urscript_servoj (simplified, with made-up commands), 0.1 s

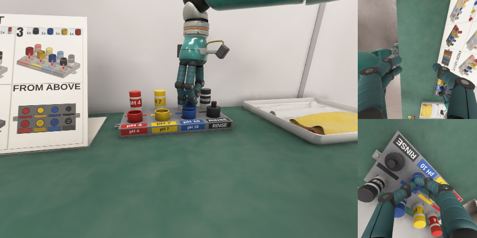R joints 100 44 -66 65 -92 92 87, 613 -142 893, -3 5 -100, -71 70 6, 0, tips 0 -10 145, 12 2 144, -12 13 147. L joints 129 87 -66 114 -55 110 64, 369 249 1152, 0 1 -100, 100 -1 0, 64, tips 0 41 145, 12 -40 147, -12 -40 147. Torso joints 424. Base. Head -12 20. Camera 193 -19 998, 92 -20 -34, -21 -98 0
right: servoj([1.7429, 0.7687, -1.1451, 1.1428, -1.5978, 1.6075, 1.5240])
right: rq_move(255)
right: set_thumb([0.000, -0.010, 0.145])
right: set_index([0.012, 0.002, 0.144])
right: set_middle([-0.012, 0.013, 0.147])
left: servoj([2.2504, 1.5114, -1.1493, 1.9895, -0.9616, 1.9203, 1.1089])
left: rq_move(125)
left: set_thumb([0.000, 0.041, 0.145])
left: set_index([0.012, -0.040, 0.147])
left: set_middle([-0.012, -0.040, 0.147])
set_torso([0.424])
set_base([0.000, 0.000, 0.0000])
set_head([-0.2101, 0.3502])

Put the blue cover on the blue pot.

right: servoj([1.7389, 0.7673, -1.1470, 1.1426, -1.6003, 1.6030, 1.5236])
right: set_thumb([0.000, -0.003, 0.142])
right: set_index([0.012, 0.003, 0.144])
right: set_middle([-0.012, 0.002, 0.143])
left: rq_move(124)
left: set_index([0.012, -0.041, 0.147])
left: set_middle([-0.012, -0.041, 0.147])
